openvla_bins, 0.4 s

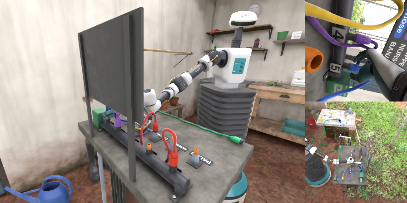R -220 67 686, -87 33 36, -34 13 -93, 35, tips 15 22 124, 24 73 125, 7 71 125, -10 40 66, -21 39 59. Base. Camera 358, 2 -96 -29

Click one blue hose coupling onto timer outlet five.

129 127 128 128 128 128 92 128 128 128 128 127 128 128 128 128 128 128 128 128 128 128 128 128 128
